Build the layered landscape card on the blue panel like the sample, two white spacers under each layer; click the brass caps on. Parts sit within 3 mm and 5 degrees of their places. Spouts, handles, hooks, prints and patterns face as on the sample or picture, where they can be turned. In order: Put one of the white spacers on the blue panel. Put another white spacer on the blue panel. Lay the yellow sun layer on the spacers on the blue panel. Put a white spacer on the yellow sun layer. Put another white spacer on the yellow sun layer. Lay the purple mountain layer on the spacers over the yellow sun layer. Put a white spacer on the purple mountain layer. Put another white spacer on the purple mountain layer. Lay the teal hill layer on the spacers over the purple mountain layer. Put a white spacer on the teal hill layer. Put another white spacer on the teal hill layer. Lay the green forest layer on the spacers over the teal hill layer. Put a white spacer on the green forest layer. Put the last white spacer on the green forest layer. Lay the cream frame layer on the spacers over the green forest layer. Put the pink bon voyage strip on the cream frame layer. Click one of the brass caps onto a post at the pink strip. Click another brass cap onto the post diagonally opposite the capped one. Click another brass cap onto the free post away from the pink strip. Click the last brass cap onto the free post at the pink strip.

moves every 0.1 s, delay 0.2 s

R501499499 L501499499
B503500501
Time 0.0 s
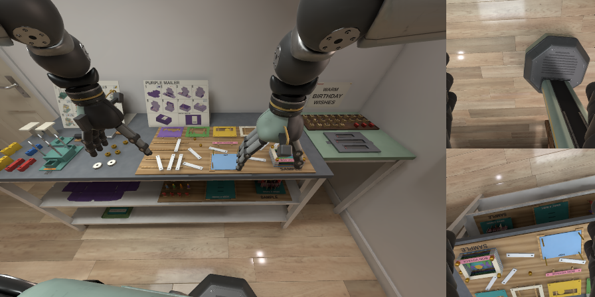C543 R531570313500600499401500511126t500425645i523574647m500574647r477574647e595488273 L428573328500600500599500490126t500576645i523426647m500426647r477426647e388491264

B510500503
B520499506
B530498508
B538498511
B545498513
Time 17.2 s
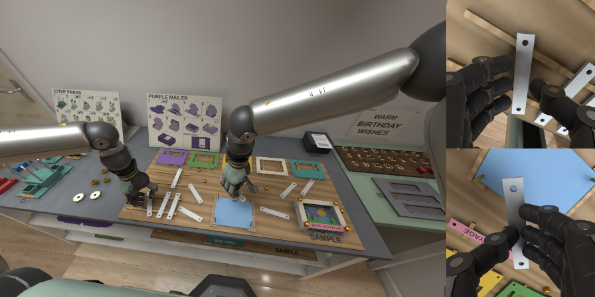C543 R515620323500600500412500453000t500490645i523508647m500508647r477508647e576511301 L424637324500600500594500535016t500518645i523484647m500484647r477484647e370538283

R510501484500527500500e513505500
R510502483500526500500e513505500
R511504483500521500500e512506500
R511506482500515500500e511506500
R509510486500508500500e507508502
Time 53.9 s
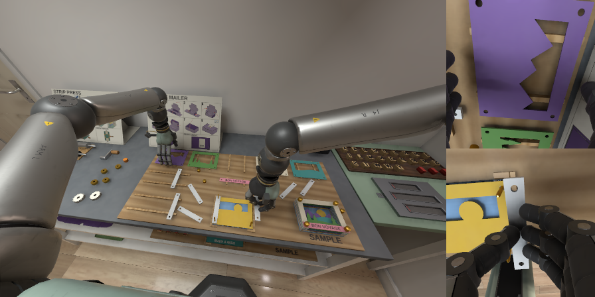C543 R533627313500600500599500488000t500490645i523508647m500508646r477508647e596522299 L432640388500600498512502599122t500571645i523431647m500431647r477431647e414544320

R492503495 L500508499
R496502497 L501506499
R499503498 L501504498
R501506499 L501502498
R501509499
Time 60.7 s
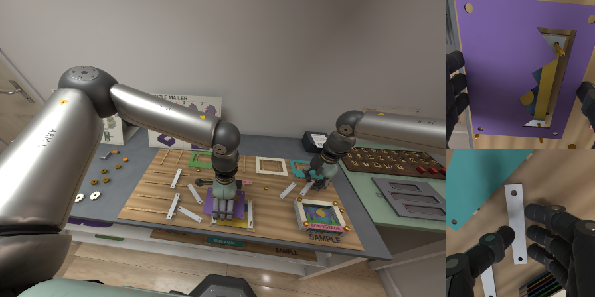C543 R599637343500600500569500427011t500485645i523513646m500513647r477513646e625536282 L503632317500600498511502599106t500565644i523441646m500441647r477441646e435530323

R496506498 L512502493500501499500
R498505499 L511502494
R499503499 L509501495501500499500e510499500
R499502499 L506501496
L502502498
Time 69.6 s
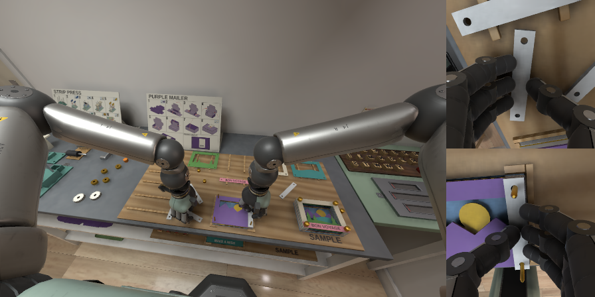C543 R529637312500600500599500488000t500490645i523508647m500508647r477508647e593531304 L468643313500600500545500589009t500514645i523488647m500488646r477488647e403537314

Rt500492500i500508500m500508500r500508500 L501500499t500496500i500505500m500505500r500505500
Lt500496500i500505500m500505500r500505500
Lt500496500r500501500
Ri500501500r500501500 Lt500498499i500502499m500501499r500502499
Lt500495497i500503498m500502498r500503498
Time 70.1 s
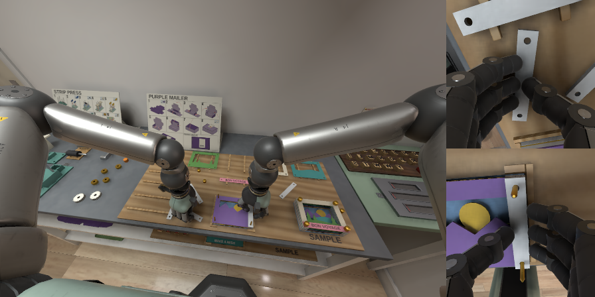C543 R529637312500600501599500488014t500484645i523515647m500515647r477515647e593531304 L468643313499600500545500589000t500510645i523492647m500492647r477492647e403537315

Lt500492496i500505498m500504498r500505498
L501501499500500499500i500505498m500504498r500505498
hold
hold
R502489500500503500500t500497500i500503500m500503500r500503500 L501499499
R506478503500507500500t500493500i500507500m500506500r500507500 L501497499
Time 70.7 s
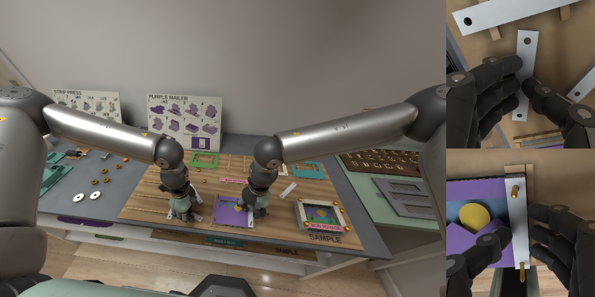C543 R529637312500600501599500488016t500483645i523516647m500516647r477516647e593531304 L468643313500600500545500589000t500510645i523492647m500492647r477492647e403537314

R516474510500513500500t500490500i500510500m500509500r500510500 L502492500500503500500
R528477518500519500500t500488500i500511500m500511500r500511500 L505487500500508500500
R538486525500523500500t500488500i500512500m500512500r500512500 L510486501500515500500
R544496529499524499500t500488500i500512500m500512500r500512500 L513487503501522500500
R546502530499525499500t500488500i500512500m500512500r500512500e521504488 L515488504500526500500e515488504
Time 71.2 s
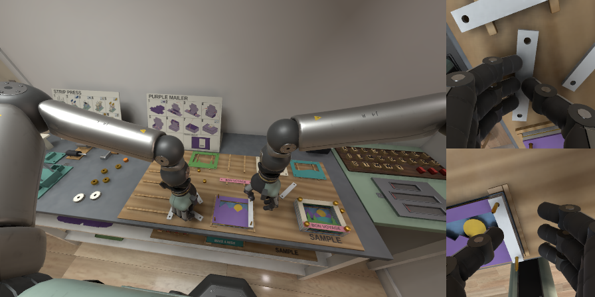C543 R540626320500600501592500460040t500471645i523528647m500528647r477528647e604526298 L470639314500600500556500583000t500510645i523492647m500492647r477492647e404534315

R546505531500527499500t500487500i500512500m500512500r500512500e519506489 L515489504500527500500e516488504
R545505531501528499500t500487500i500512500m500512500r500512500e516508491 L515490503500526500500e516490504
R545505530500528499500t500489500i500510500m500510500r500510500e512509494 L515490503500526500500
R546505530500528499500e509509496 L515490504500527500500
R544505530500527499500 L515491503500526500500
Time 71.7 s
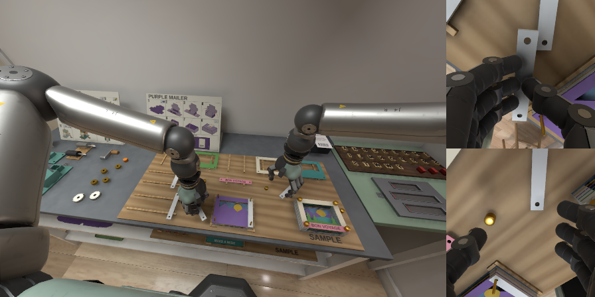C543 R565628338501600499560499420074t500454645i523546647m500546647r477546647e613530292 L478633316500600500589500545000t500510645i523492647m500492647r477492647e412527316

R544505531500527500500 L515491503500526499500
R544505530501526500500 L515490504500525499500
R544505530501524499500 L515491504501523500500
R544505530500523499500 L516492504501519500500
R539506527500521499500 L513498503500511500500
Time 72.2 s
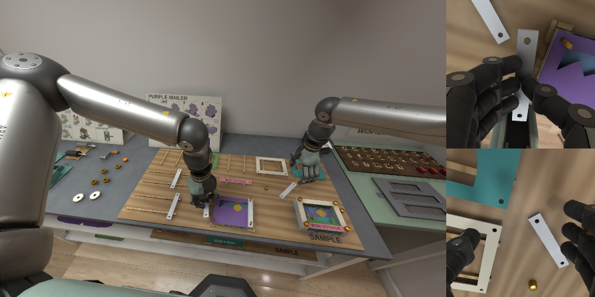C543 R587631354500600498518498402081t500450645i523549647m500548647r477549647e615534291 L486628318500600500600500502000t500510645i523492647m500492647r477492647e418524317

R534507523500518499500 L508502502
R522508516501510499500 L503503500
R511508508
R503505502
R500500499500500500500
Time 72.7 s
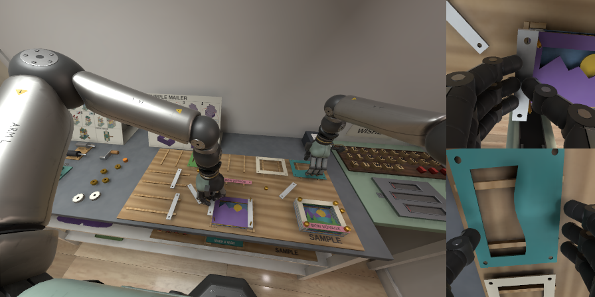C543 R606636367500600498488498401081t500450645i523549647m500548647r477549647e609542297 L491628320499600500599501488000t500510645i523492647m500492647r477492647e425523318

hold
hold
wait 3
R498498498 L498499499
hold
hold
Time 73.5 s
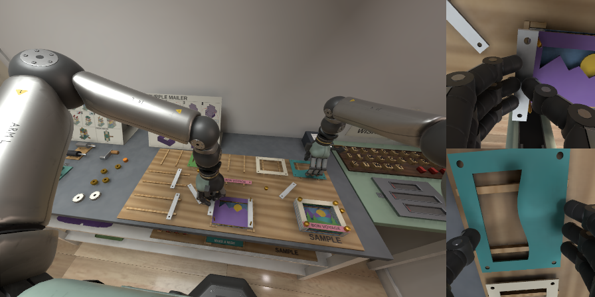C543 R606636367500600498488498401081t500450645i523549647m500548647r477549647e608542298 L491628320500600500599500489000t500510645i523492647m500492647r477492647e424523319

hold
R500500499t500497500i500503500m500503500r500503500 L504501496
Rt500493500i500507500m500507500r500507500 L507502493
Rt500490500i500509500m500510500r500509500 L507502493
R499500499t500488500i500511500m500511500r500511500 L506502495
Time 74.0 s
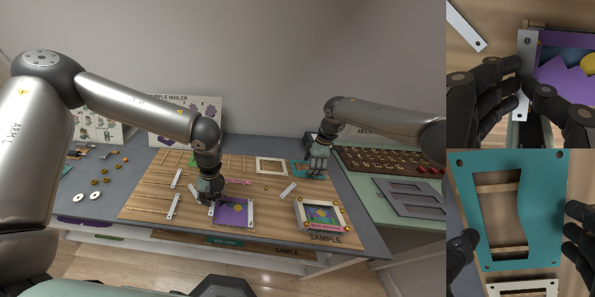C543 R606637367500600498488498401086t500448645i523551647m500551647r477551647e608542298 L492629318500600500599500488000t500510645i523492647m500492647r477492647e426523319

R499500500t500487500i500511500m500511500r500511500 L504503497
R499500500t500490500i500511500m500511499r500511500 L501503498
R500500499t500492499 L499505499
R500501499t500495499 L499507499
R499501499 L499509499
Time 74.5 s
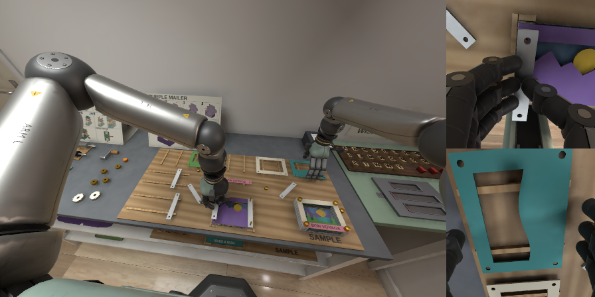C543 R606637367500600498488498401117t500433645i523568647m500567647r477568647e608543298 L494631317500600500599500489000t500510645i523492647m500492647r477492647e428525320

R499501499 L499511499e503506503
R499501499 L499512499e504506503
R499501499 L499511499e502508503
R499501499 L500508499e502506502
R499501499 L500504499
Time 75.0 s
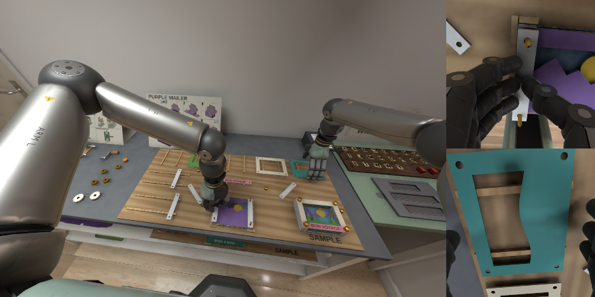C543 R606639368500600498488498401122t500429645i523569647m500569647r477569647e608543299 L494637317499600500599501489000t500510645i523492647m500492647r477492647e430528321

R499504498
R499507498
R499507499
R499505499
R499503498
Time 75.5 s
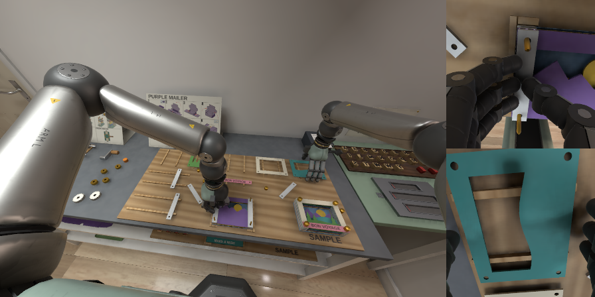C543 R606642368500600498488498401122t500429645i523569647m500569646r477569647e607545299 L494638317500600500599500488000t500510645i523492647m500492647r477492647e430529322

R499501498
hold
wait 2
Rt500505501i500497500m500496500r500497500 Lt500493497i500504498m500503499r500504498
Rt500507501i500496500m500495500r500496500 Lt500499498i500499499m500499499r500499499
Ri500496500m500495500r500496500 Lt500505500i500494500m500494500r500494500
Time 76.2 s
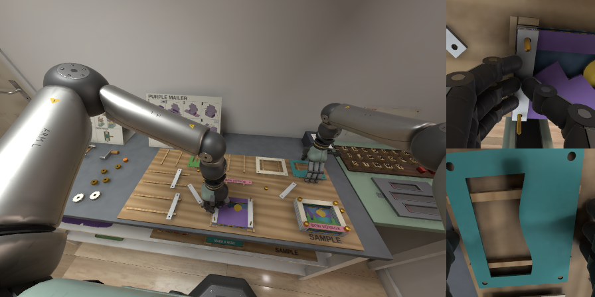C543 R606643368500600498488498401121t500429644i523568647m500568647r477568647e608546299 L494638317500600500599500489000t500510645i523492647m500492647r477492647e430529322

Rt500505500i500496499m500495500r500496499 Lt500507500i500492500m500492500r500492500
R499500499500500500500i500496500m500495500r500496500 Li500493500
Rt500503500i500496500m500495500r500496500
Rt500504500i500495500m500495500r500495500
Rt500499500m500501500
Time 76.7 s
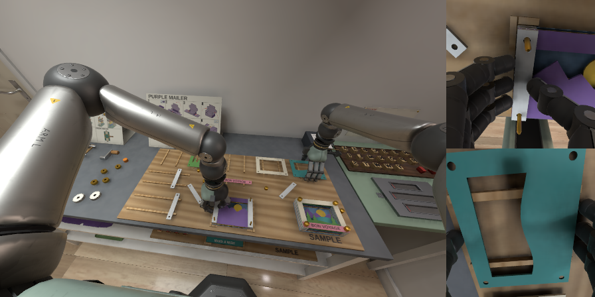C543 R606643368500600498488498401109t500434645i523562647m500560647r477562647e608546299 L494638317500600500599500489013t500516645i523485646m500485646r477485647e430529322

Ri500496500m500501500r500495500 Lt500501500
Rt500505501i500500501m500498500r500500501
Rt500510502i500499500m500495500r500499500
Rt500511502
Ri500496500m500495501r500496500
Ri500495501m500494501r500495501
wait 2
R497490496 L497494501t500497500i500503500m500503500r500503500
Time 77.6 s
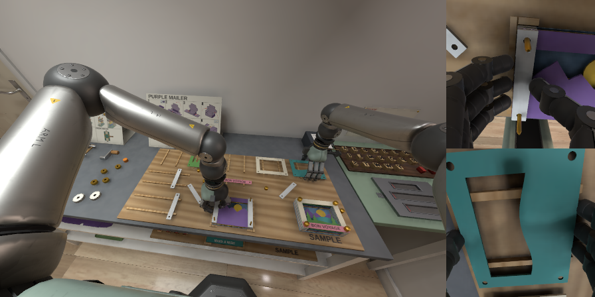C543 R606643368500600499488499401106t500435644i523559647m500559646r477559647e608546299 L494638317500600500599500489016t500518645i523484646m500484646r477484647e430529322

R492482493 L493490504t500497500i500501500m500501500r500502500
R479478486 L483490511t500499500
R466480479e509484491 L473493519t500499500m500501500r500501500
R458484474 L465496526t500496498i500502499m500503499r500503499
R455489473500500500500 L462498529t500499500i500499500m500501500r500501500
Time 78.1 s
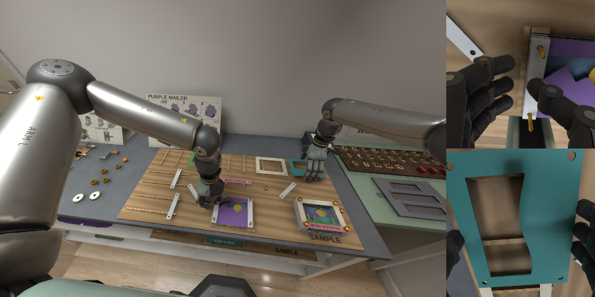C543 R597635362500600498488498401106t500435644i523559647m500558646r477558647e612540295 L487635323499600500599501488012t500516645i523485646m500486646r477486647e422527319

R456491473e499486497 L462499529t500497499i500501500m500501500r500502500
R455491472e496485499 L462499530500500499500t500495498i500502499m500502499r500502499
R454490471e494490502 L462498529i500503499
R454490472e491490504 L462498529t500502501i500501500m500500501r500499500
R455490472e488486505 L462498530i500500501m500499501r500498501
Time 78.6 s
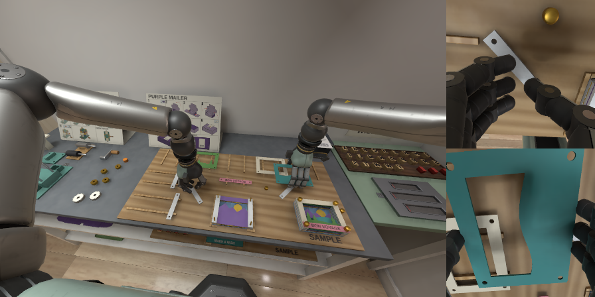C543 R573630347500600498488498401106t500435644i523559647m500558646r477558647e613533293 L467634339500600500599500488005t500511643i523487645m500488646r477489646e405527313

R455491472e486488507 L463499529e483509493
R455491471 L467500526e487511496
R455491471 L473503520
R456491472500500501500 L484505513
R455492471e473485510 L492506506
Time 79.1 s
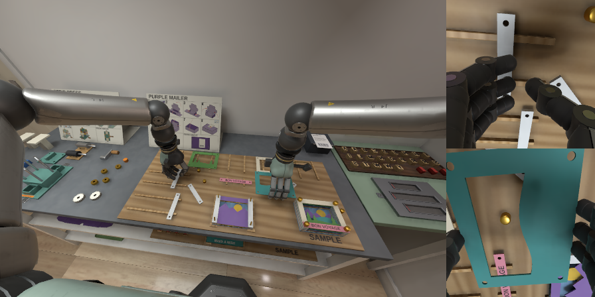C543 R551626333501600498488498401106t500435644i523559647m500558646r477558647e608528295 L449635353500600499599500488009t500514644i523487646m500487647r477488647e398530310

R456493472e469483510 L498504501
R458496473e470494512 L500501499
R466504477e475503512
R477511484
R487515491
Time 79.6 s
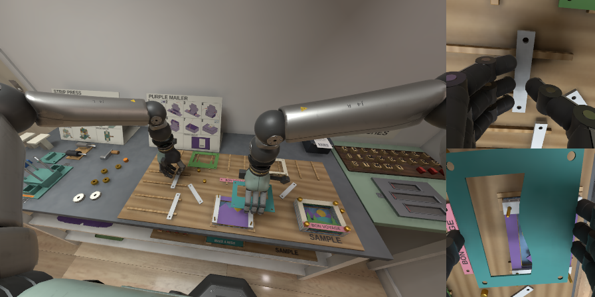C543 R526624317501600498488498401106t500435644i523559647m500558646r477558647e591523302 L446637356500600500599500488009t500514645i523487646m500487647r477487647e397532310

R494516495
R499510497
R501503499501499501500
hold
R501499499500500500500
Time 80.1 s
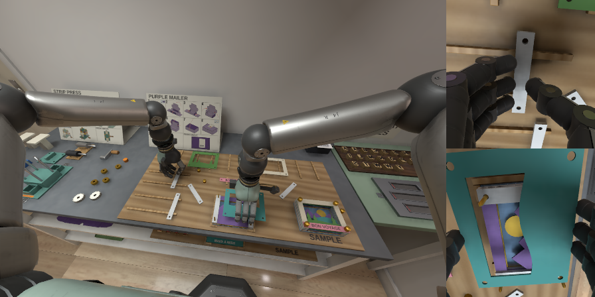C543 R522630315500600498488498401106t500435644i523559647m500558646r477558647e587527305 L446637356500600500599500488009t500514645i523487646m500487647r477487647e397532309

hold
hold
hold
R502499499
L502499499
hold
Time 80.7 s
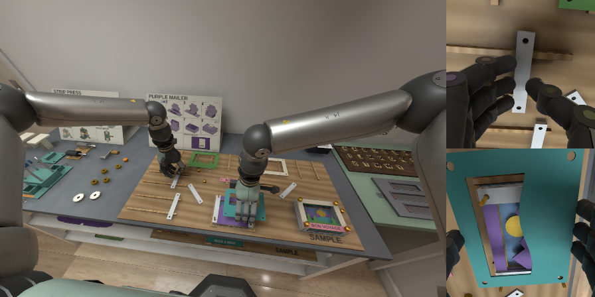C543 R522630315500600498488498401106t500435644i523559647m500558646r477558647e587527305 L446637356500600500599500488009t500514645i523487646m500487647r477487647e397532309

R501500499
hold
hold
R495500498 L501505496
R489501496 L501511493
R485502495 L500510495
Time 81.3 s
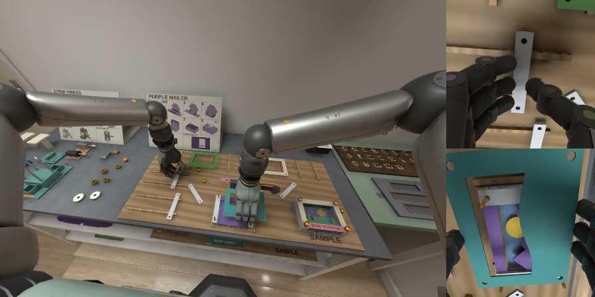C543 R521630315500600498488498401106t500435644i523559647m500558646r477558647e586527305 L446638356500600500599500488009t500514645i523487646m500487647r477487647e397533310

R483501496500501500500 L500505498
R485501496 L500502499
R488502496
R493502497
R497502498 L501499499
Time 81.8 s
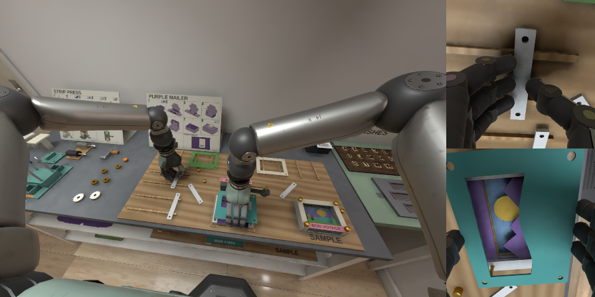C543 R513632313501600498488498401106t500435644i523559647m500558646r477558647e579529308 L446641354500600500599500488009t500514645i523487646m500487647r477487647e397534310

R500504499
R501506499
R501508499 L501499499
R501509499
R500509499
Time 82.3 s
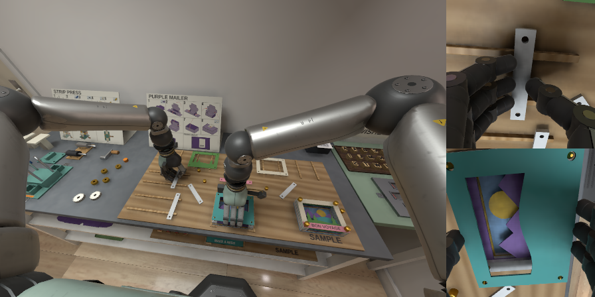C543 R512635313500600498488498401106t500435644i523559647m500558646r477558647e577531309 L446642354500600500599500488009t500514645i523487646m500487647r477487647e397534310

R500508498
R501506498
R501503499
R501501499
hold
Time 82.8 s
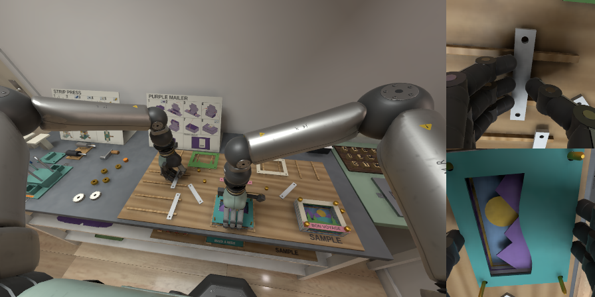C543 R512639313500600498488498401106t500435644i523558647m500558646r477558647e577534310 L446642354500600500599500488009t500514645i523487646m500487647r477487647e397534310

hold
R500499499500500499500t500507501i500497500m500496500r500497500 L501500499t500499500i500501500m500502500r500502500
Rt500502500i500499500m500499500r500499500 L501501499t500496500i500505500m500505500r500505500
Rt500499500i500501500m500501500r500501500
R501500499 Lt500496500i500505500m500505500r500505500
Rt500499500i500501500m500501500r500501500 Lt500496500i500505500m500505500r500505500
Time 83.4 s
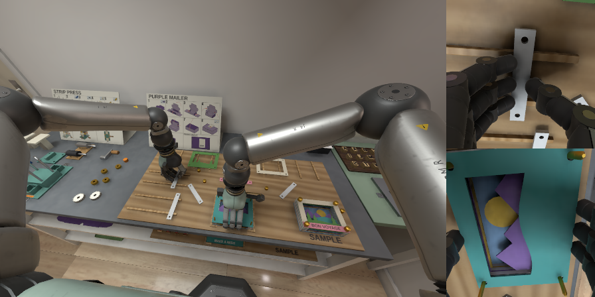C543 R512639313501600498488498401107t500434644i523559647m500559646r477559647e576534310 L446642355500600500599500488007t500513645i523488646m500489647r477489647e397535310

Ri500501500m500501500r500501500 Lt500499500i500501500m500501500r500501500
Rt500497500i500503500m500503500r500503500 Lt500497498i500501499m500501499r500501499
Rt500495500i500507500m500508500r500507500 Lt500494497i500502498m500502498r500503498
R501499499t500497501r500507500 Lt500492496i500503498m500503498
Rt500500501
Ri500502500
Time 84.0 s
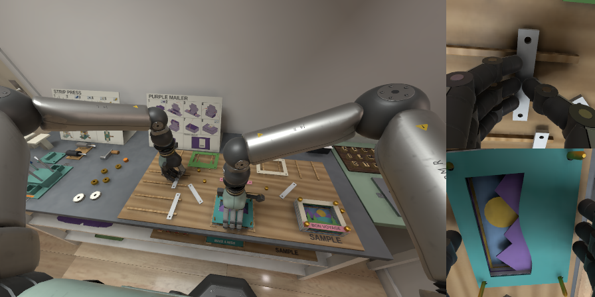C543 R512639313501600498488498401118t500429644i523565647m500565646r477564647e576534310 L446642355500600500599500488001t500511645i523492646m500492646r477493646e397535310

R501497499t500507500i500498500m500497500r500498500
R502488500t500509500i500494500m500493500r500494500e503489497
R506478502t500511500i500491500m500490500r500491500 L501499499
R517473506500498500500t500510500i500490500m500490500r500490500
R529473511500495500500i500490500m500489500r500490500
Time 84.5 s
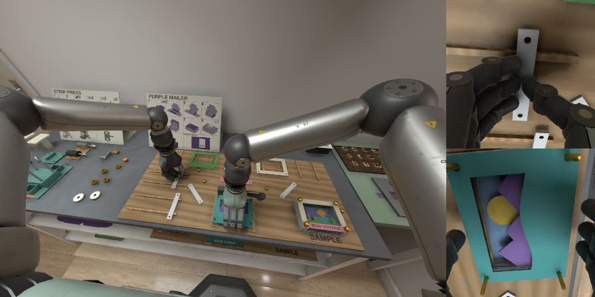C543 R513634313501600498488498401106t500438645i523561647m500561646r477562647e577530308 L446642355500600500599500488001t500511645i523492646m500492646r477492646e397534310

R541480516501489500500t500506500i500489500m500489500r500489500 L501498498501500500500
R549488520501482500500t500505500i500489500m500489500r500489500 L501496498
R552494521500478500500t500506500i500488500m500489500r500488500 L503491497
R552497521500476500500t500507500i500488500m500488500r500488500e532494482 L508487493
R553498521500474500500t500509500i500488500m500488500r500488500e529493481 L519486484
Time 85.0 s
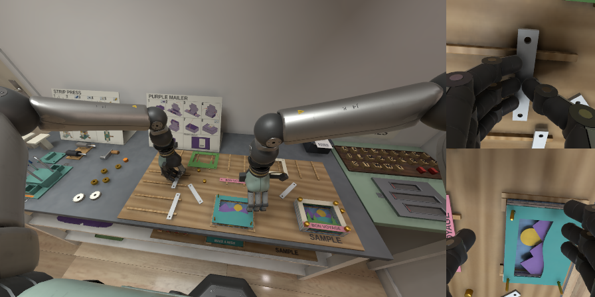C543 R535625323501600499513499401081t500447645i523545647m500545646r477546647e597523300 L446640354500600501599500488001t500511645i523492646m500492646r477492646e396534310

R553497521501474500500t500509500i500495500m500495500r500495500 L531486475
R553499520501475499500t500510500i500495500m500495500r500495500 L538486470
R552501521500478499500t500510500 L540487468
R545505519500484500500t500510500m500498500e517509491 L540489468
R539510516501490500500t500502500i500497500m500498500r500497500e516516494 L540489467499500500500
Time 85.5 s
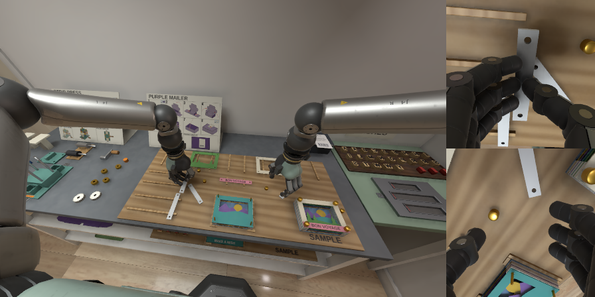C543 R563625335500600499556499417058t500459645i523534647m500534646r477535647e611521290 L463633342500600501599500489001t500511645i523492646m500492646r477492646e401530312

R529517510500495499500t500501500i500499500m500499500r500499500e510517499 L540488467
R519521506t500503500 L539488468
R509521503t500504499i500499499m500499500r500499499e503518505 L535491471e533491509
R503518501t500501500i500501500m500501500r500500499e504520504 L530494475
R501511500t500501500i500501500r500501500 L520500483500500500500
